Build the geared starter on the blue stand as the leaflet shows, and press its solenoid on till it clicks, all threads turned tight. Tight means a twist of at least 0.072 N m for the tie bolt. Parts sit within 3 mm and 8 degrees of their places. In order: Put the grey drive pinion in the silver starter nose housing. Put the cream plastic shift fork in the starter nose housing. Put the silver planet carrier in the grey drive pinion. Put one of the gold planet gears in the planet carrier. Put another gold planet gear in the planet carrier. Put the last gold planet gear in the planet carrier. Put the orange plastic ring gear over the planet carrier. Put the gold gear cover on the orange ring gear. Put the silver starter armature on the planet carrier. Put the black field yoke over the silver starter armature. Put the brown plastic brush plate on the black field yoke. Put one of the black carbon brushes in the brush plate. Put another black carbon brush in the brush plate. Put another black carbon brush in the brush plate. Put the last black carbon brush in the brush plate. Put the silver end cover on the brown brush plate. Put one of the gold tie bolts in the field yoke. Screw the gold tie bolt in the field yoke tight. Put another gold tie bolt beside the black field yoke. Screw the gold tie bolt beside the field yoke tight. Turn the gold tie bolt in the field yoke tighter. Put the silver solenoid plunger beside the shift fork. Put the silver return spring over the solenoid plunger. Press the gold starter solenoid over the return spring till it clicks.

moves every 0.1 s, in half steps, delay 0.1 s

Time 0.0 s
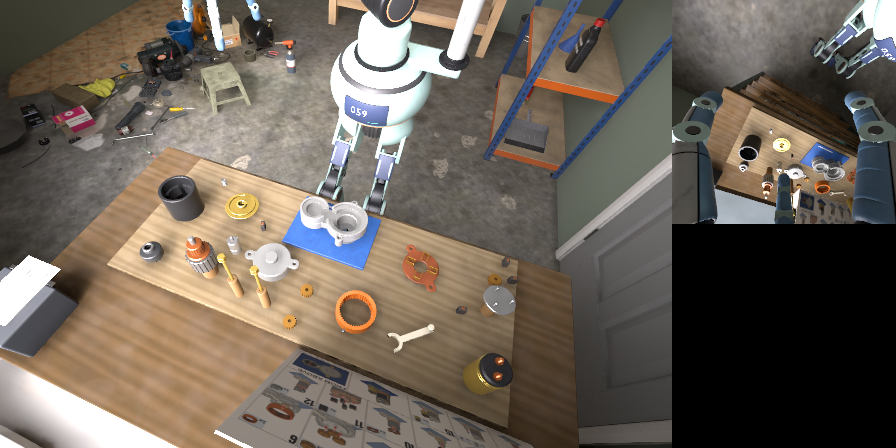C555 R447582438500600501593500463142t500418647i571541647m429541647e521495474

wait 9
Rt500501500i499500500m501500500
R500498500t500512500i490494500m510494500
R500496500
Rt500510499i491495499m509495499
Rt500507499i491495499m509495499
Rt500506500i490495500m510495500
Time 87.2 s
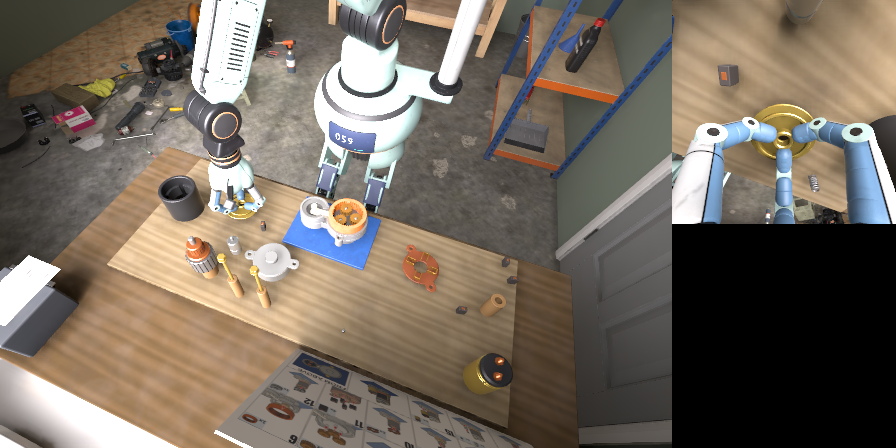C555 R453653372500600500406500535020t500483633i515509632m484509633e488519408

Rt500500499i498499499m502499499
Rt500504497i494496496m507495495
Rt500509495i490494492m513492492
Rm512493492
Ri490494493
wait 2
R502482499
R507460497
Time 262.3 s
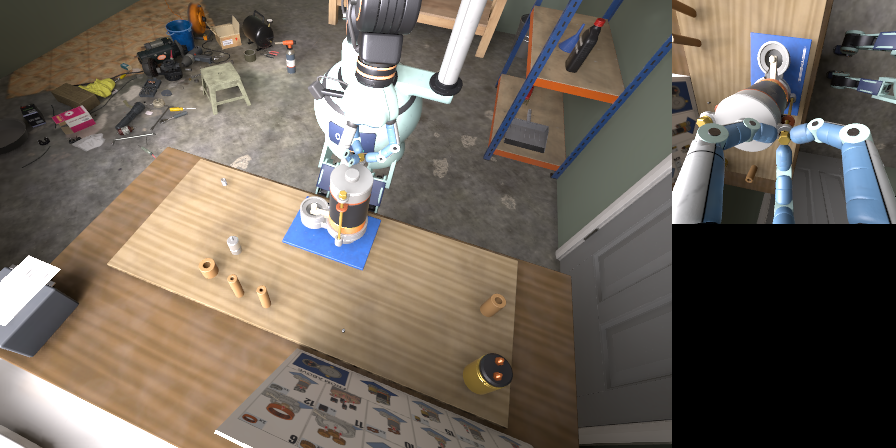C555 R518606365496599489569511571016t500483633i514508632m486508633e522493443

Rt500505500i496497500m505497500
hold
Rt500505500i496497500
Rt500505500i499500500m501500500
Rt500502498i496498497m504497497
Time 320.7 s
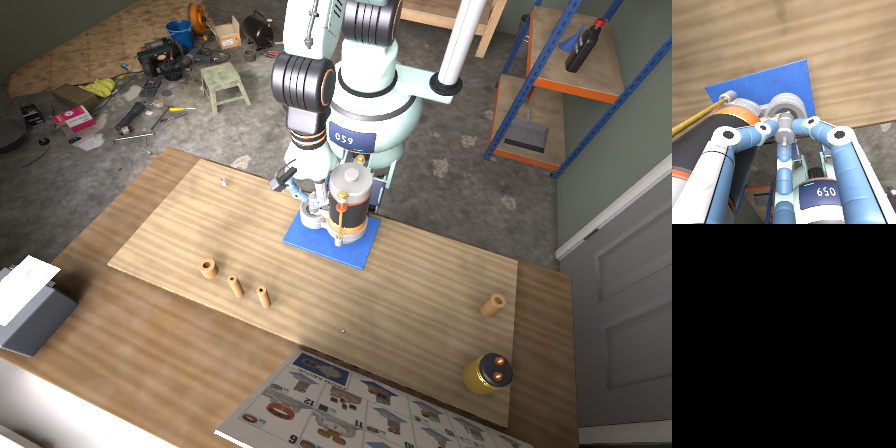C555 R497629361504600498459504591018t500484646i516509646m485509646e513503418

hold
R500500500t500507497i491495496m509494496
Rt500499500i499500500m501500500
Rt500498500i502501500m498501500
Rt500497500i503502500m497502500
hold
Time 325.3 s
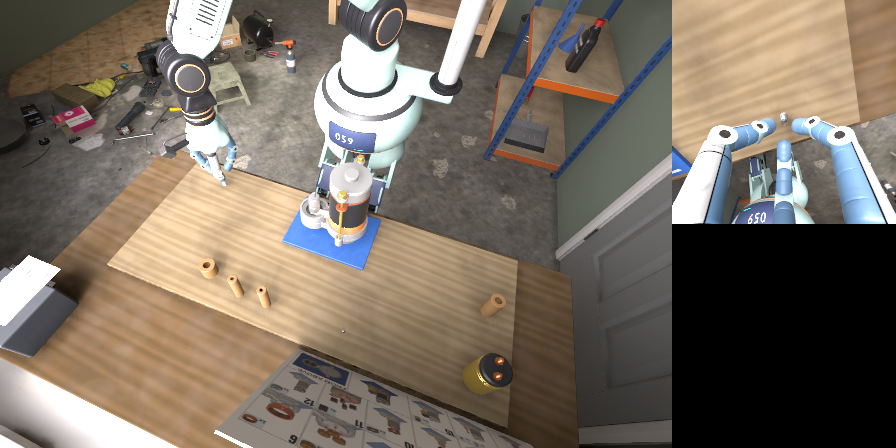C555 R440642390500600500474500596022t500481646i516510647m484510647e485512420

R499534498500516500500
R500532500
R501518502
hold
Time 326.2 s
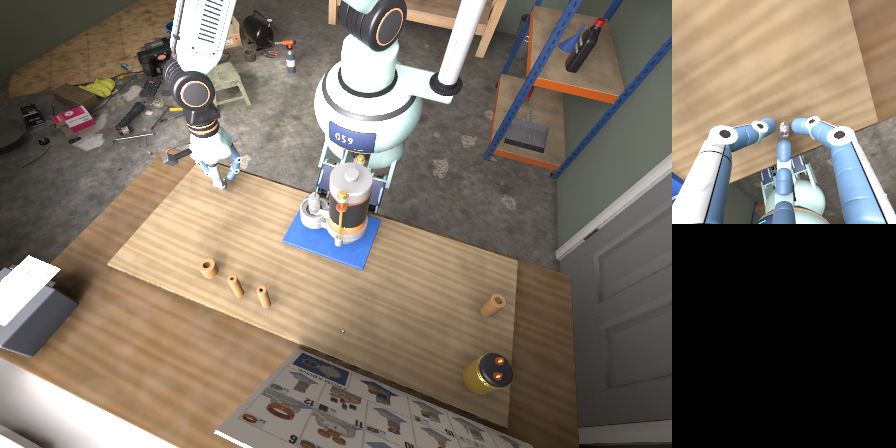C555 R440649390500600500483500599021t500482647i516509647m484509647e482516417

Rt500505500i495497500m505497500
Rt500505500i495497500m505497500
Rt500505500i497498500m503498500
Rt500503498i495497496m505497496
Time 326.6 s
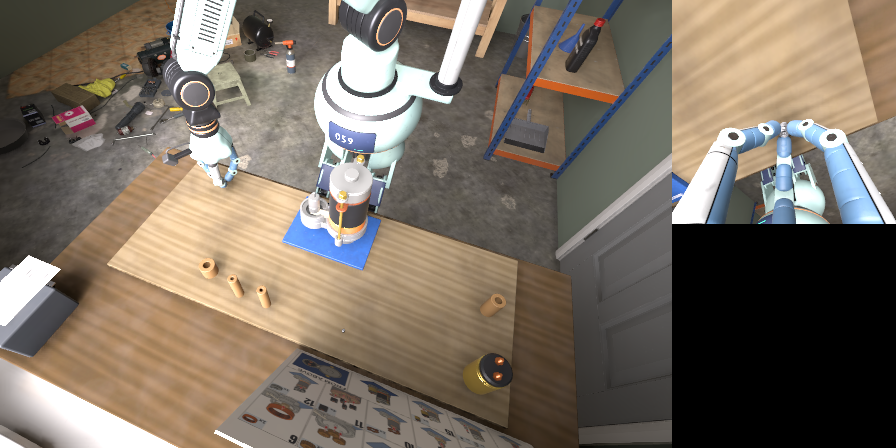C555 R440649390500600500483500599009t500488647i511506648m489506648e482516417

Rt500506496i490494493m510494493
Rt500509494i486492491m514492491
Rm513493493
Ri488493493m512493493
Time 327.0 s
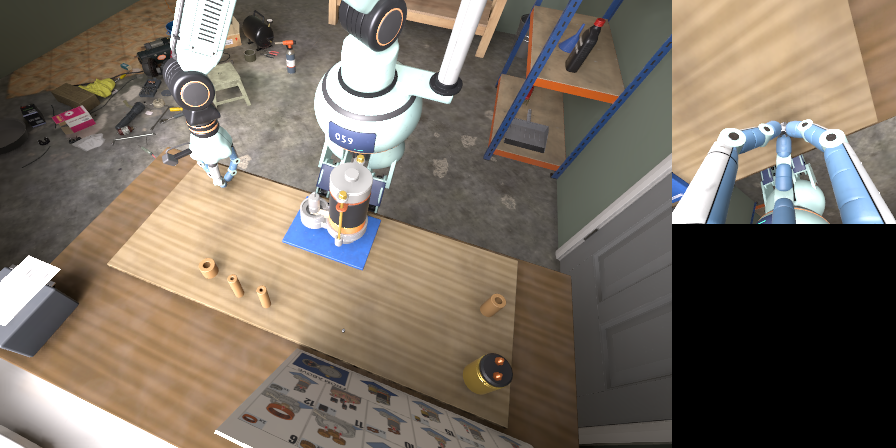C555 R440649390500600500483500599006t500488646i510506646m491505646e482516417

hold
hold
R507484495
R518468491
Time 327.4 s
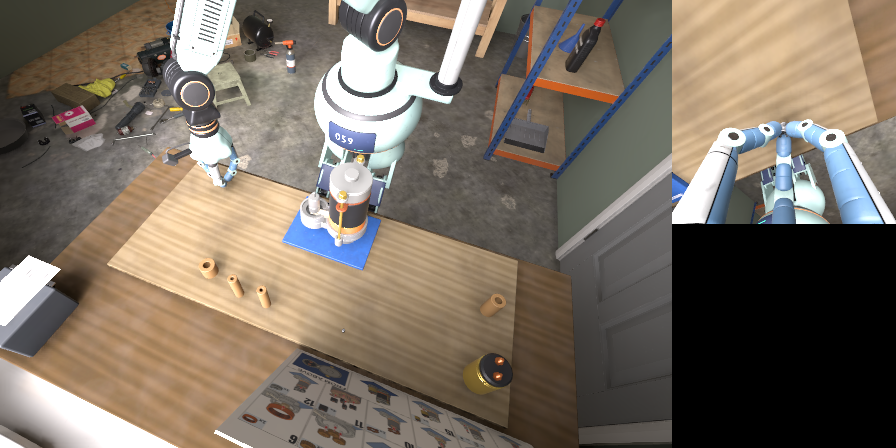C555 R440649390500600500483500599006t500488646i510506646m491505646e482516417

R541456479
R564450467
R577450462
R582450458
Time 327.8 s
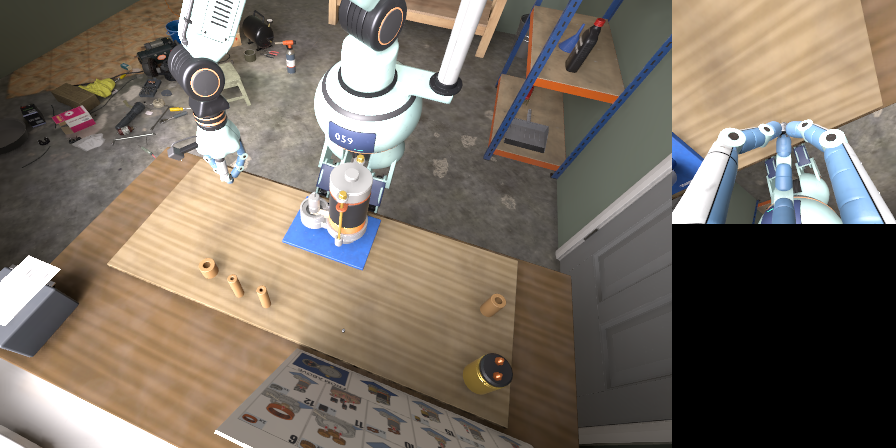C555 R448640386500600500483500599006t500488646i510506646m491505646e491510419

R586450456
R588452455
R588452455
R588452455
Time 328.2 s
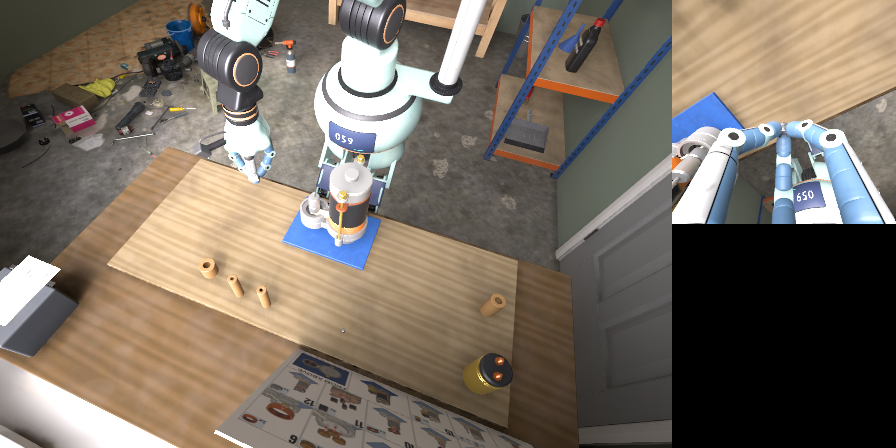C555 R467629376499600500483499599006t500488646i510506646m491505646e503503423

R588454455
R587456454
R581462456
R573472462
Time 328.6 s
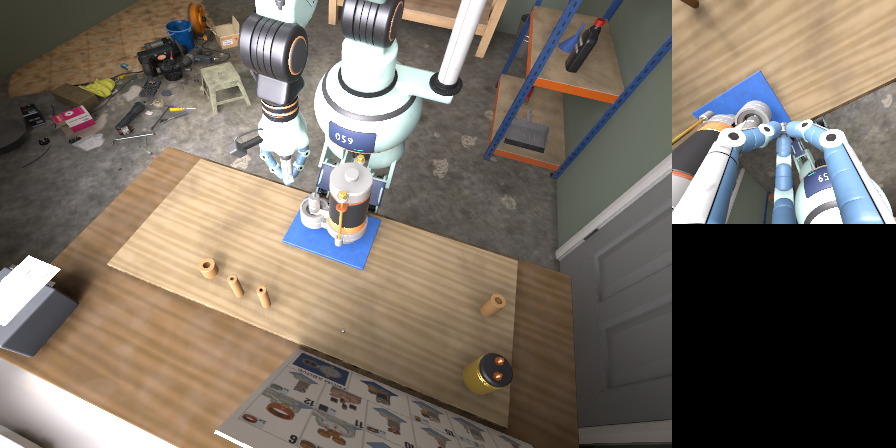C555 R486619367499600501483499599006t500488646i510506646m491505646e513500426

R548492476i488492493m512494493
R523510488
hold
R501504497499500498500
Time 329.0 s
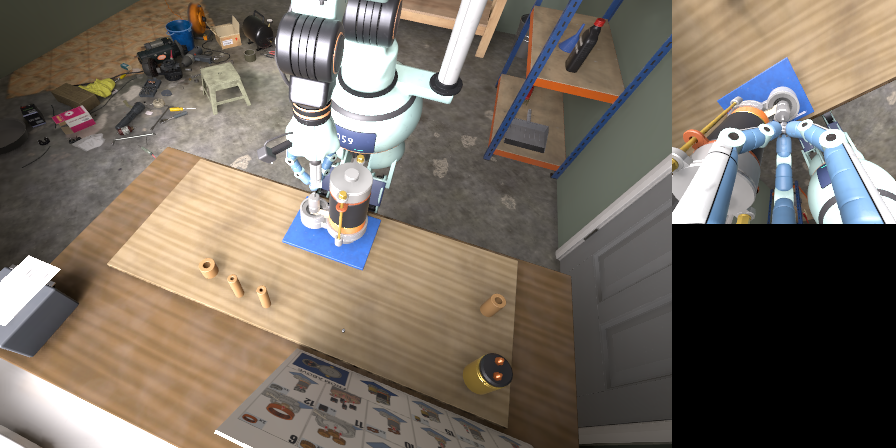C555 R497617361499600501484499599006t500488646i510506647m491505646e516499425

R500502500
hold
hold
hold
hold
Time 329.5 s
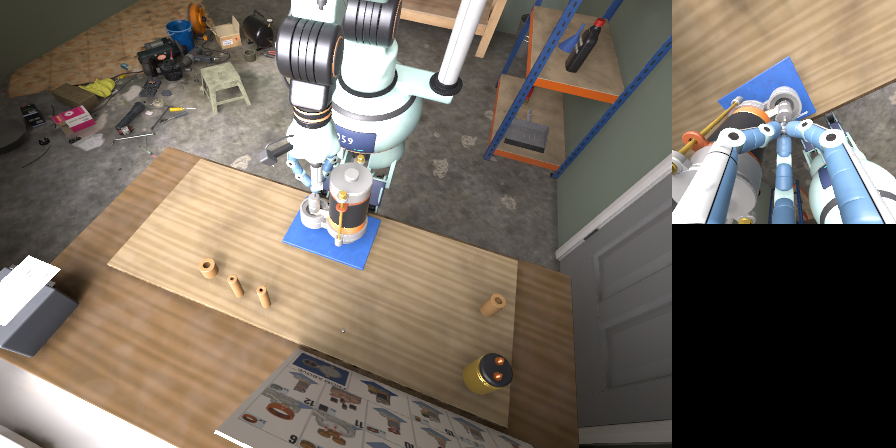C555 R497617361500600500484500599006t500488646i510506647m491505646e516500425

R500506500
R498512501
hold
hold
hold
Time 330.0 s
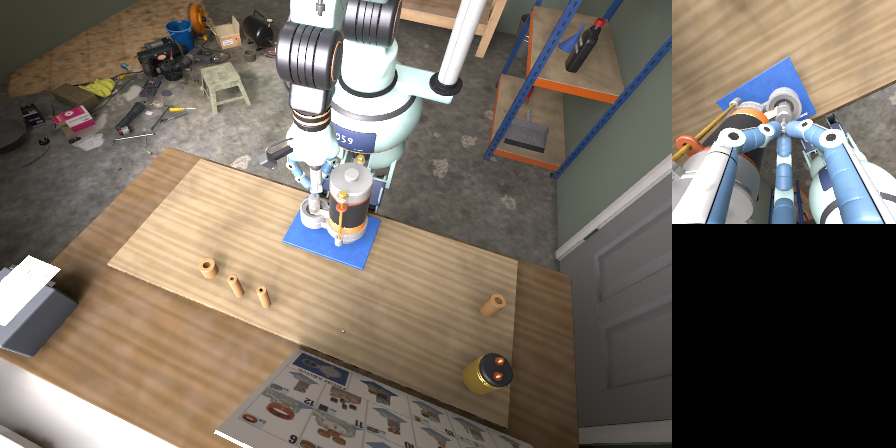C555 R497619361500600500484500599006t500488646i510506647m491505646e515500424

R500502500
R500506500
R500510500
R500510500
R500508500
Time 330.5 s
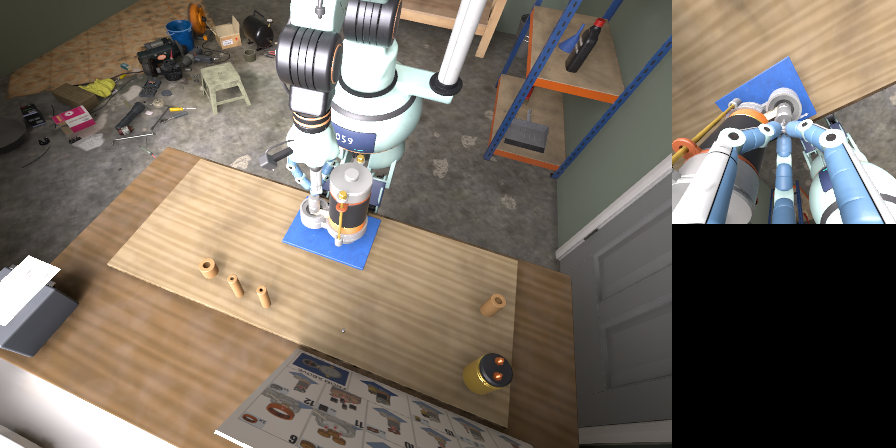C555 R497620361500600500484500599006t500488646i510506647m491505646e515500423

R500508500
R500510500
R500510500
R500508500
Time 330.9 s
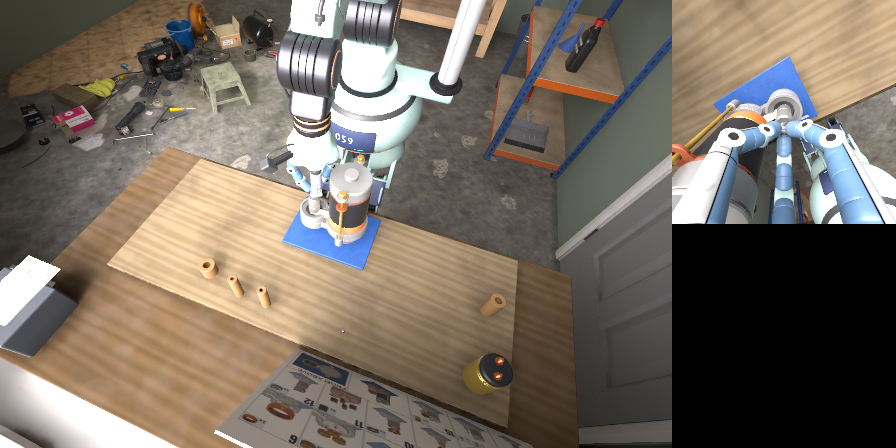C555 R497622361500600500483500599006t500488646i510506647m491505646e515501422

hold
hold
hold
Rt500504498i493496497m506496497
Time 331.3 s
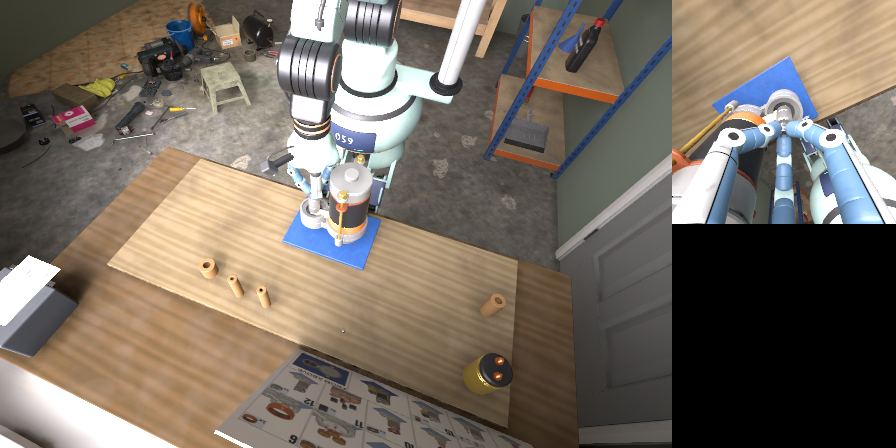C555 R497623361500600500483500599006t500488646i510506647m491505646e514501422

Rt500501500i499500500m501500500
Rt500498500i502501500m498501500
Rt500496500i504502500m497502500
Rm497502499
hold
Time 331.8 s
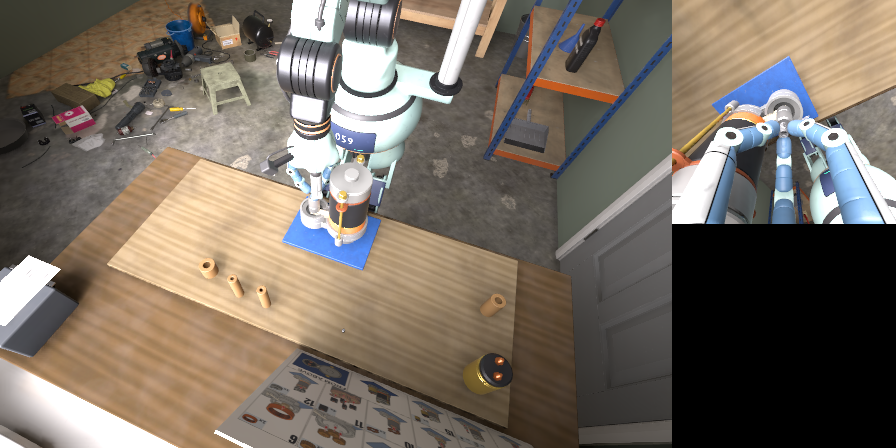C555 R497623361500600500483500599012t500485646i512507647m488507647e514501422

Ri502501500m498501500
Rm498501500
R500496500t500499500
R500488500
R500486500
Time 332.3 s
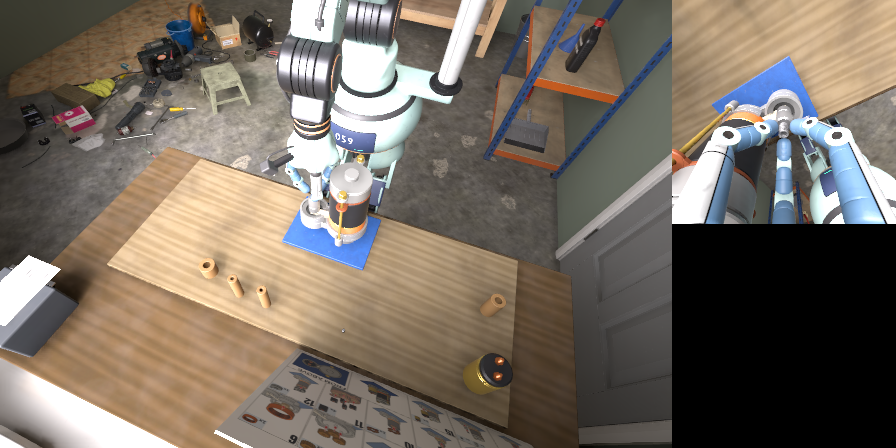C555 R497623361500600500483500599017t500484646i515508647m486508646e515501422

hold
hold
hold
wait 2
R500482500
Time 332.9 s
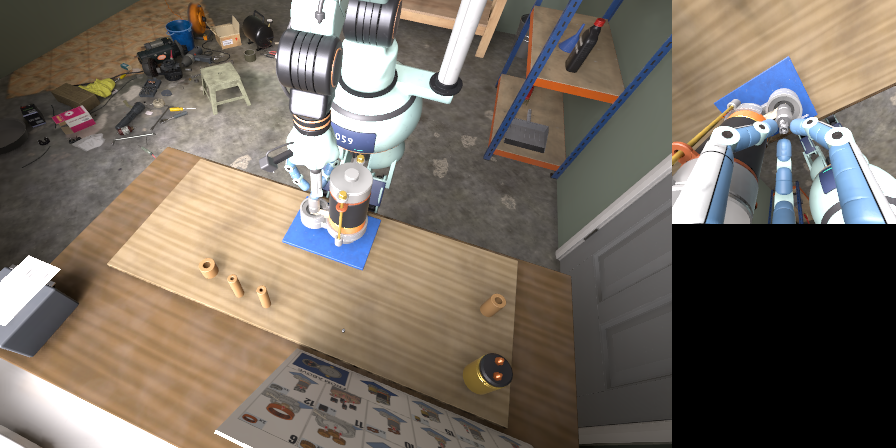C555 R497621361500600500484500599018t500483646i515508647m485509646e515501423

R500462500
R500440500
R500426500
R500420500
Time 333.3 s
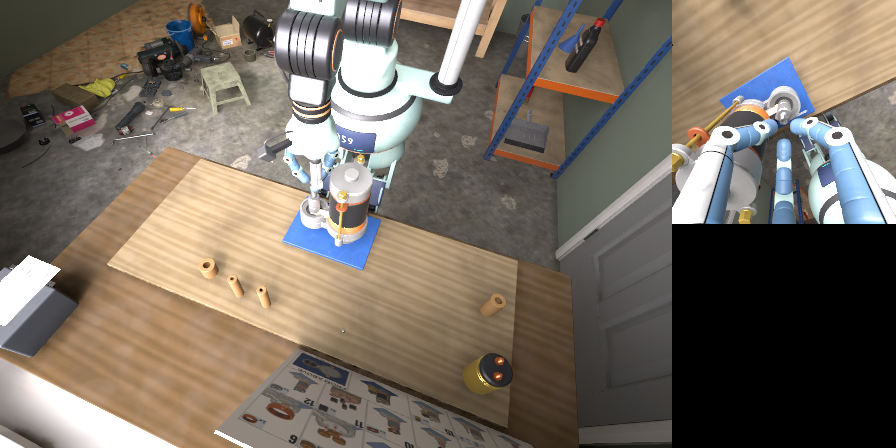C555 R497616361500600500484500599018t500483646i515508647m485509646e516498427

R500426500
R499442498
R500462500
R500482500
